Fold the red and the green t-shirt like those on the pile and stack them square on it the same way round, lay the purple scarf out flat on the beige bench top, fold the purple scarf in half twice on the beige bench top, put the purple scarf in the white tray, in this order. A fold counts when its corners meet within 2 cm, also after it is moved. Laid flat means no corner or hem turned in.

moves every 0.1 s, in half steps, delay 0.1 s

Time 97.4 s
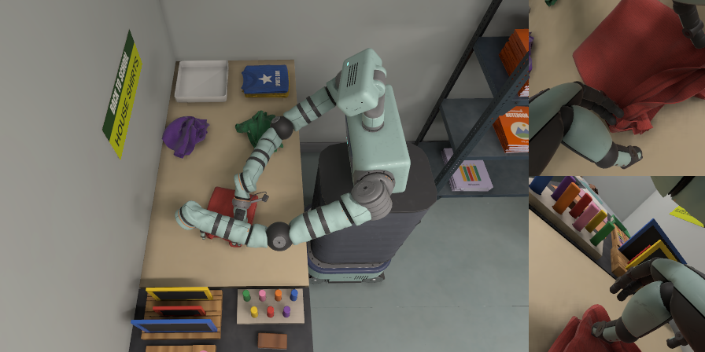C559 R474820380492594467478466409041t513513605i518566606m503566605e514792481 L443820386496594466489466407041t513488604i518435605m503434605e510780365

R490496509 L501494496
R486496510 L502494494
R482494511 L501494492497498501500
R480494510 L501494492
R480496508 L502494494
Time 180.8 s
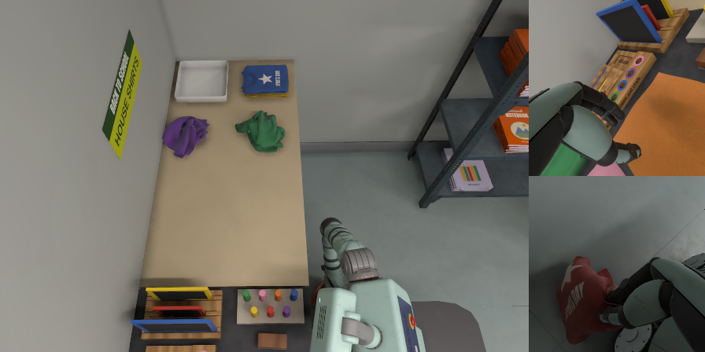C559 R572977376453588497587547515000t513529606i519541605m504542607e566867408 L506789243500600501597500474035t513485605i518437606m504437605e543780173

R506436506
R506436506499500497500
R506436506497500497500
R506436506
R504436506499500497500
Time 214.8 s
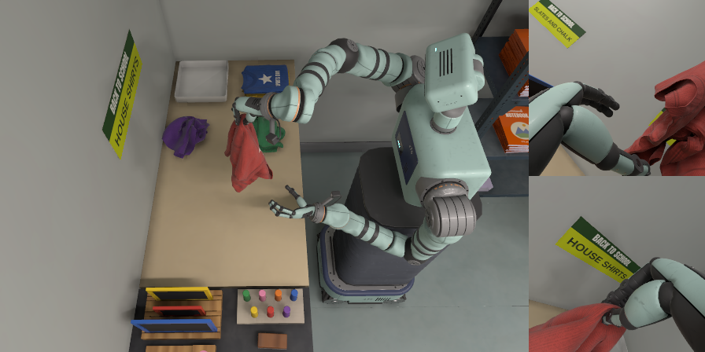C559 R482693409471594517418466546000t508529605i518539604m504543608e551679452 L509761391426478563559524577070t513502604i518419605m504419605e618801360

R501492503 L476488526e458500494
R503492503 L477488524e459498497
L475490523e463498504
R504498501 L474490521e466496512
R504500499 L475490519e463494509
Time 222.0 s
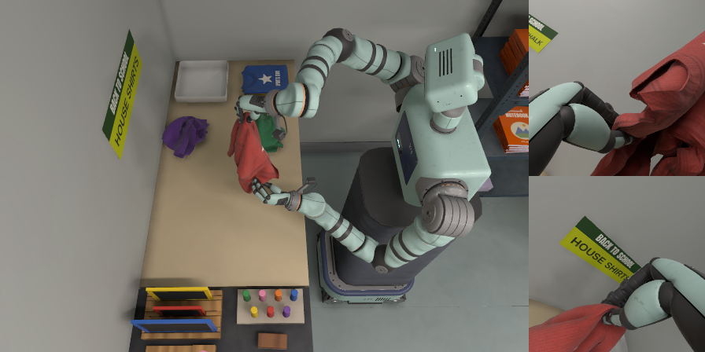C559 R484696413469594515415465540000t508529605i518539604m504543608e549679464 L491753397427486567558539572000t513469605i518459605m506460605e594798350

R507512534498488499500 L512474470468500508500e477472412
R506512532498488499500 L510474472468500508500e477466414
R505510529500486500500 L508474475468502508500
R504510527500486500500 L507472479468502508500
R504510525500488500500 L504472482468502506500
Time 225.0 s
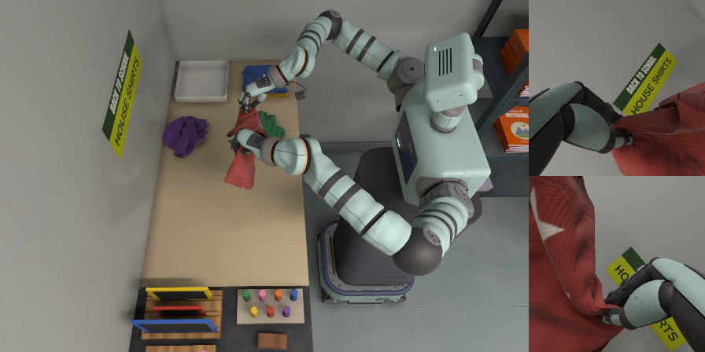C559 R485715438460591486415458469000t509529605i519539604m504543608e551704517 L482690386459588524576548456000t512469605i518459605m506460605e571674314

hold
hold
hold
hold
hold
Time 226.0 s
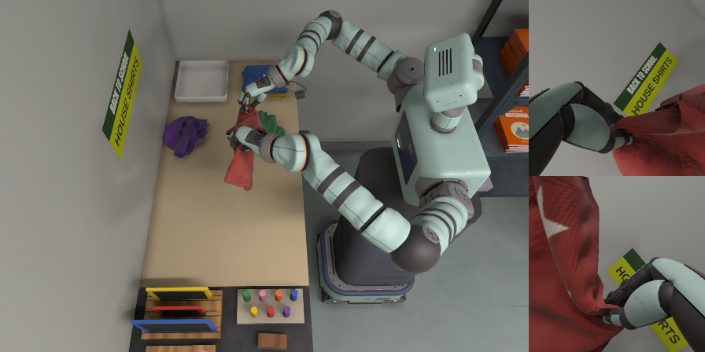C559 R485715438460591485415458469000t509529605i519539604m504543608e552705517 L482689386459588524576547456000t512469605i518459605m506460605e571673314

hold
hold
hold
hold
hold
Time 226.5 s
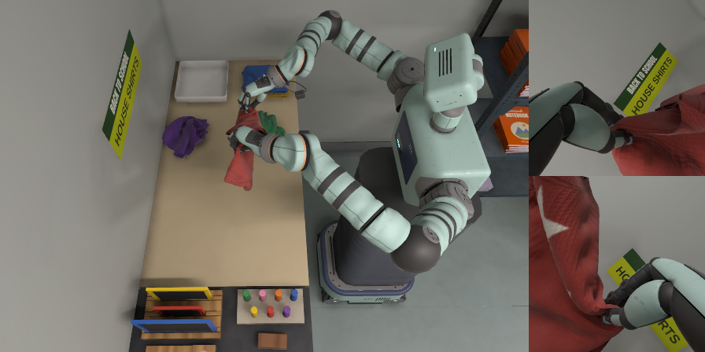C559 R485715438460591485415458469000t509529605i519539604m504543608e552705517 L482689386459588524576547456000t512469605i518459605m506460605e571673314

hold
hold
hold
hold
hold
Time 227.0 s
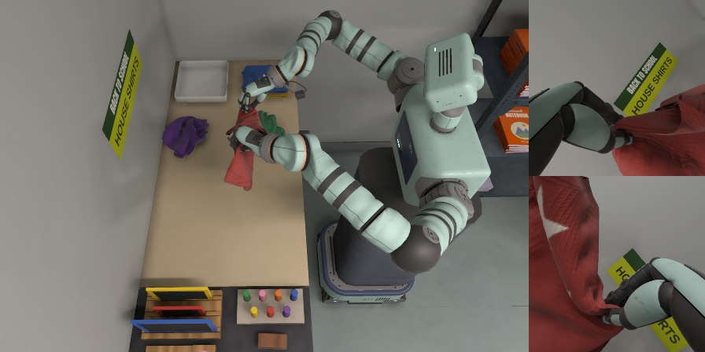C559 R485715438460591485415458469000t509529605i519539604m504543608e552705517 L482689386459588524576547456000t512469605i518459605m506460605e571673314

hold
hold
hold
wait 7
Rt505516495i499497498m499497497
Rt504491501i501520504m499521501
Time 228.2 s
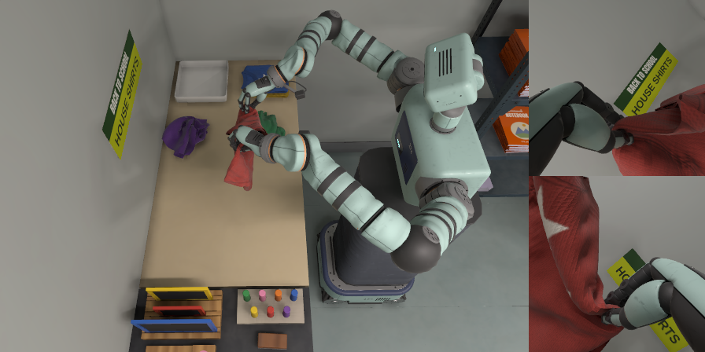C559 R485715438460591485415458469000t509529605i519539604m504544608e552705517 L482689386459588524576547456000t512469605i518459605m506460605e571673314

Rt504471500i500535502m499532499
Rt504465499i501539500m501535498
Rt501472498i498527498m501522497
Rt500487498i498514497m501511497
hold
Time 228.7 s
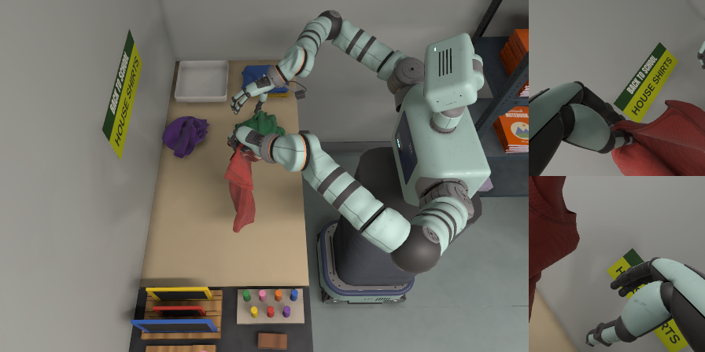C559 R485715438460591485415458469064t513501605i519577607m503578607e552705517 L482689386459588524576547456000t512469605i518459605m506460605e571673314

hold
Ri500501500
hold
hold
R504498501499500502500
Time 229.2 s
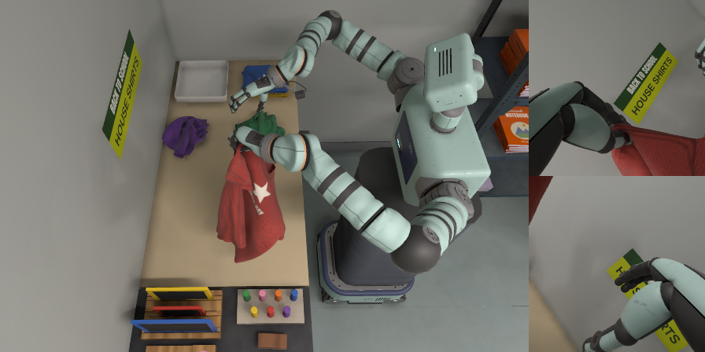C559 R485715438460591485415458469073t513496604i517582605m504582605e552704517 L482689386459588524576547456000t512469605i518459605m506460605e571673314

R507500515498496506500 L502496505
R514502532494492511500 L502494513
R519504544487492514500 L502494518498502499500
R520508547483496513500 L502494520
R521510543477500507500 L500494519500502500500
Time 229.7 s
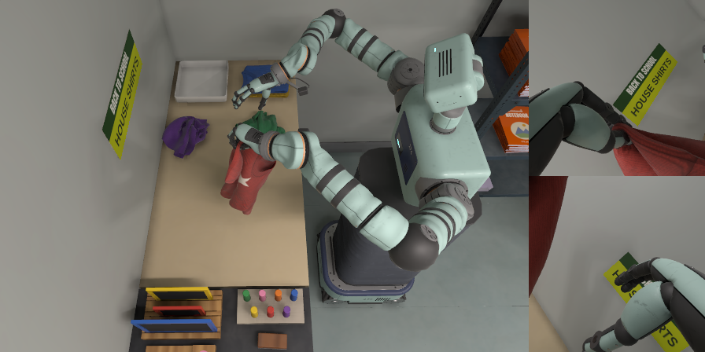C559 R487716443454586479420450467073t513496604i517582605m504582605e557708525 L482689388460588524576547455000t512469605i518459605m506460605e570673316

R521512537472504501500 L499494515
R519516532469506498500 L501496511500502500500
R518520529470508496500 L501496509
R518522527470508496500 L501496509500502500500
R521524526469508498500 L501496511
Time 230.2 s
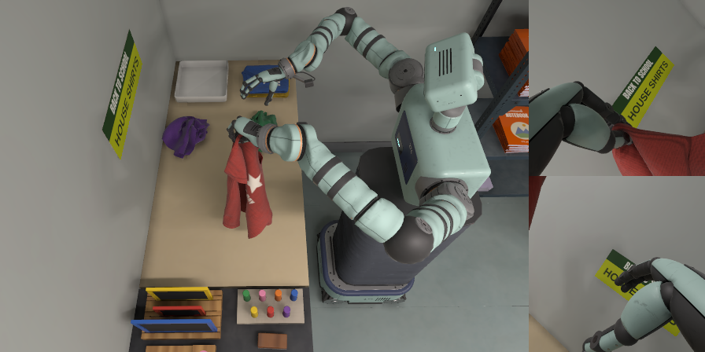C559 R491721453452577459420442485073t513496604i517582605m504582605e569716537 L481689392460589524576546454000t512469605i518459605m506460605e568672319

R521526524469506498500 L501496511
R520528522469506498500 L502496511500502500500
R518530517470508496500 L503496510
R519532513470508496500 L501496509
R520532509469506498500 L499496508
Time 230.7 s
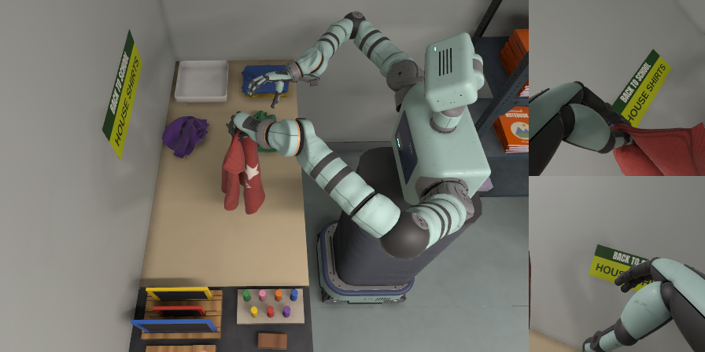C559 R496728459450564441418443508073t513496604i517582605m504582605e579726543 L481688395461589524575546453000t512469605i518459605m506460605e566672321

R520532505469506498500 L501496511502502501500
R521536501468508500500 L500496513
R522538497470506502500 L501496511500502500500e495496513
R522540497470506502500 L501494511
R523544495470506502500 L500494513499502502500
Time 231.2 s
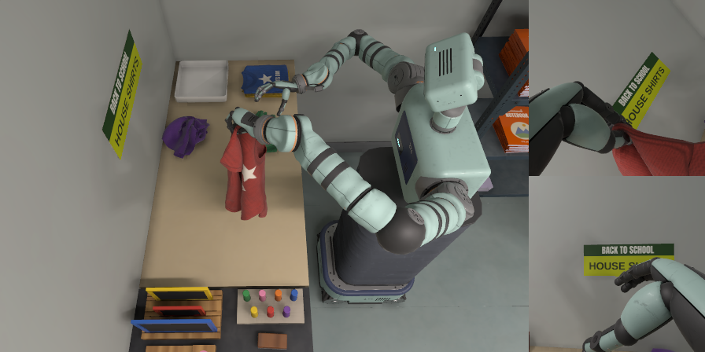C559 R501738460447545428418450529073t513496604i517582605m504582605e587746543 L480688399461589525575546452000t512469605i518459605m506460605e565672323

R522548491469506504500 L499494515
R523550487469506504500 L500496513500502500500
R523552487470506502500 L500496513
R522552484470506502500e561592426 L500496513500502500500
R520542484476506502500e553570431 L501496511
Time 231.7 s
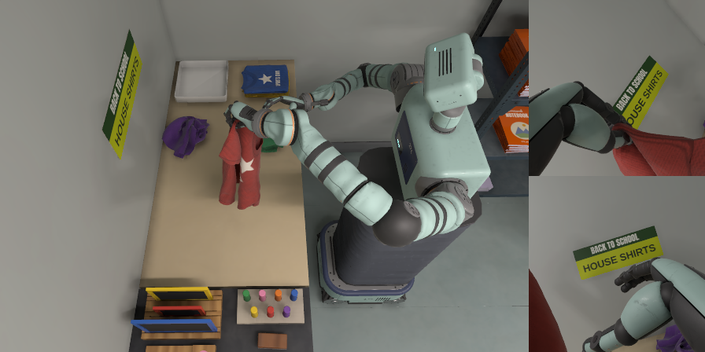C559 R507751458442521421422460548073t513496604i517582605m504582605e600777530 L479687403461589526574546451000t512469605i518459605m506460605e563671327

R515530486482504502500e537548447 L500496506500502500500
R507516492e519526470 L501498503
R503504497
hold
hold
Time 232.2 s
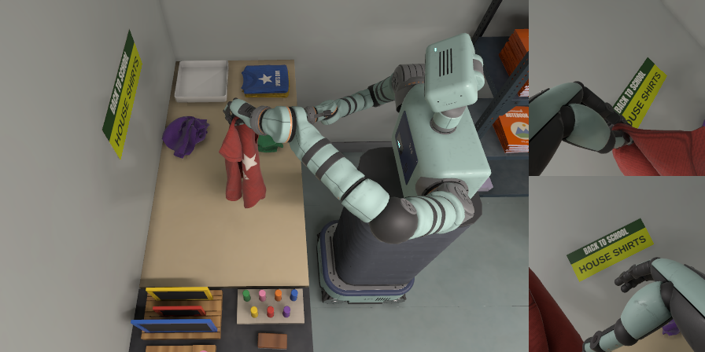C559 R510759455439509421424466555073t513496604i517582605m504582605e609788518 L479687405462589526573546450000t512469605i518459605m506460605e562671328

hold
hold
R501496496 L503496497
R501496496 L503494497
hold
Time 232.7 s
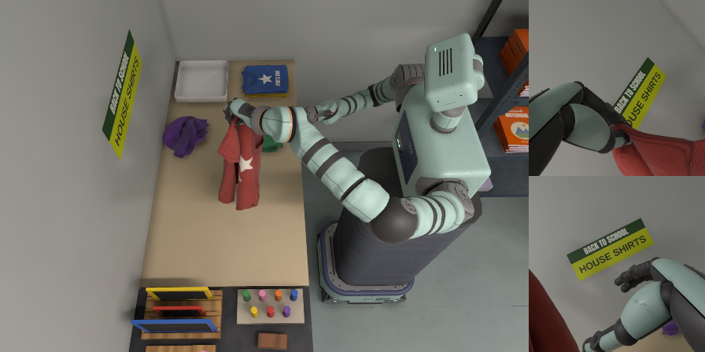C559 R510759455439509421424466555073t513496604i517582605m504582605e609788518 L479687405462589526573546450000t512469605i518459605m506460605e562671328

R503496499
hold
hold
hold
hold
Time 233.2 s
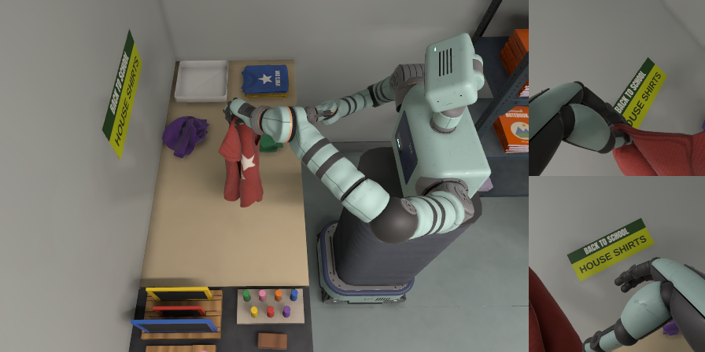C559 R510758455439509421424466555073t513496604i517582605m504582605e609788518 L479687405462589526573546450000t512469605i518459605m506460605e562671328

hold
hold
hold
hold
hold
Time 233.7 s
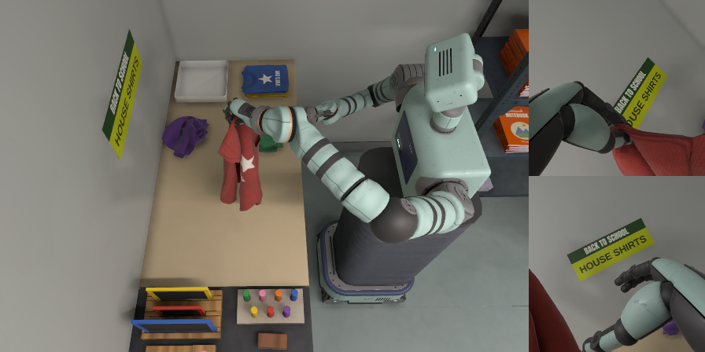C559 R510758455439509421424466555073t513496604i517582605m504582605e609788518 L479687405462589526573546450000t512469605i518459605m506460605e562671328

hold
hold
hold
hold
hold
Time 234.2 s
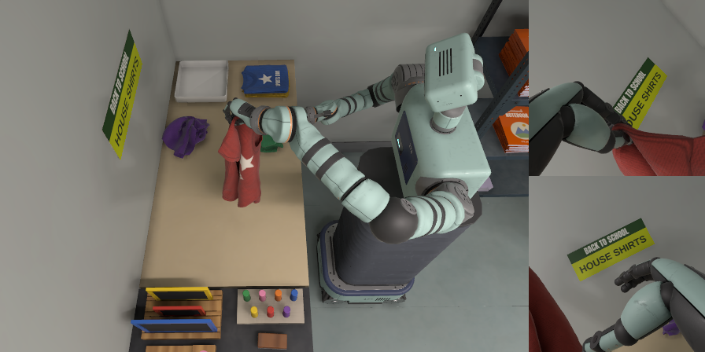C559 R510758455439509421424466555073t513496604i517582605m504582605e609788518 L479687405462589526573546450000t512469605i518459605m506460605e562671328

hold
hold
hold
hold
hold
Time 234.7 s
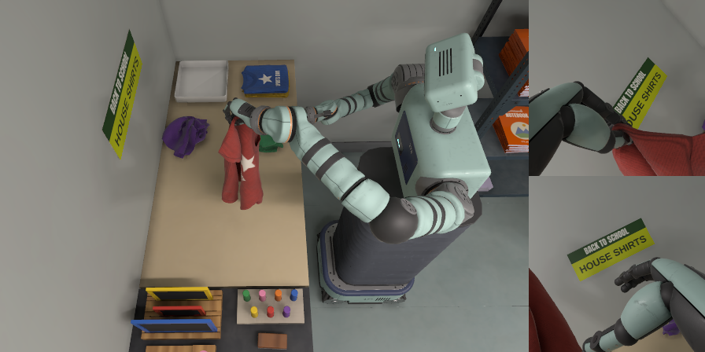C559 R510758455439509421424466555073t513496604i517582605m504582605e609788518 L479687405462589526573546450000t512469605i518459605m506460605e562671328

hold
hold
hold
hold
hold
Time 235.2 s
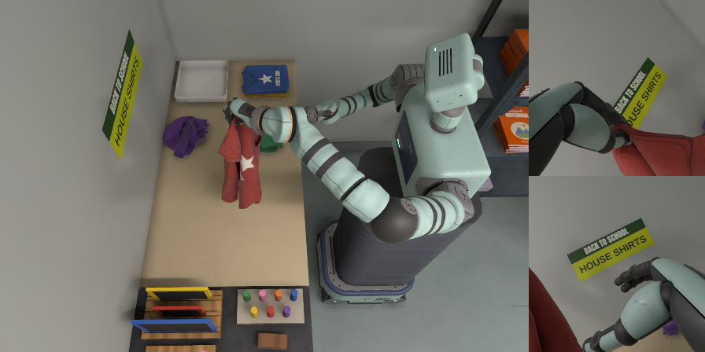C559 R510758455439509421424466555073t513496604i517582605m504582605e609788518 L479687405462589526573546450000t512469605i518459605m506460605e562671328

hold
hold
R496488488499496496500
R489480477501492492500
R483472469501488490500
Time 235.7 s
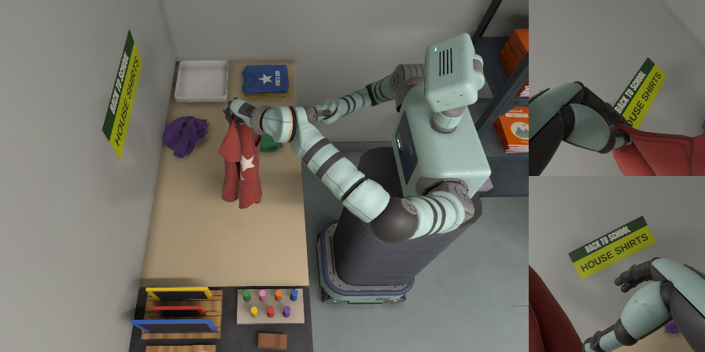C559 R508757452442511420421468553073t513496604i517582605m504582605e604786520 L479687405462589526573546450000t512469605i518459605m506460605e562671328

R479468463502484488500 L503498499
R477466463502484488500
R479464461503484486500e423446522
R479464461503484486500e424440518 L505496498
R477466461502484488500
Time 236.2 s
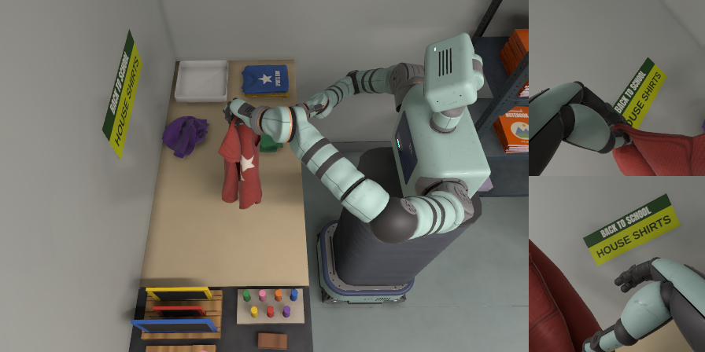C559 R503749443455518413412477541073t513496604i517582605m504582605e588777525 L479687405462589526573546450000t512469605i518459605m506460605e562671328

R477466461502484488500
R479466463503484486500
R484472471503486491500
R490480480502492494500
R497488490
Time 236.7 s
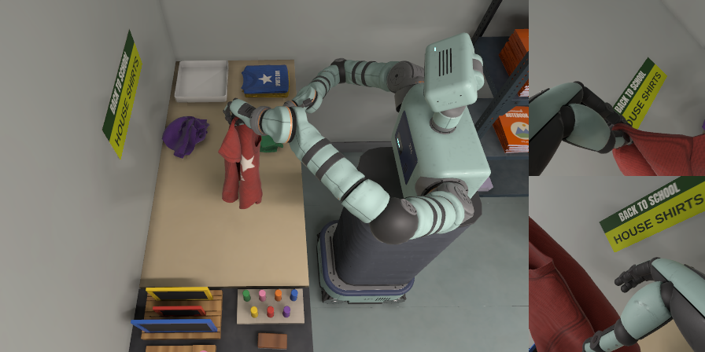C559 R497742433469523408405486528073t513496604i517582605m504582605e571762525 L479687404462589526573546450000t512469605i518459605m506460605e562671328

R503494497501498498500
hold
hold
hold
hold
R499498491t500506500i500494500m500494500
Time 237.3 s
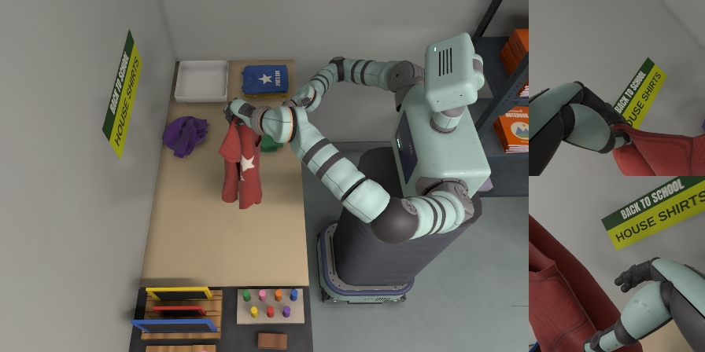C559 R497741433471524407405487527073t513496604i517582605m504582605e569760525 L479687404462589526573546450000t512469605i518459605m506460605e562671328

R498500482t500511500i500488500m500488500
R498504476t500512500i500488500m500487500
R494504473t500511500i500489500m500489500
R493504470t500504500i500498500m500499500
R496506469t500510500i500493500m500497500
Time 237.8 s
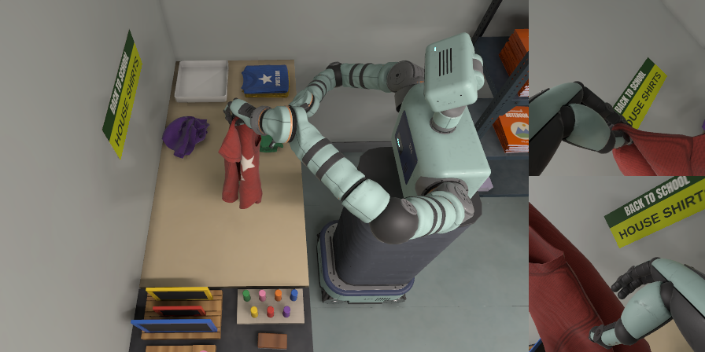C559 R495743427471524407405487527046t513509605i517568605m504568605e566762521 L479687404462589526573546450000t512469605i518459605m506460605e562671328

R495506471t500503500i500498500e484510473
R493504470t500505500i500496500e483508475
R493504470499500502500t501512498i500491499m500494499e486508472
R494504473t500499500i500501500m500499500
R497502478i500502500
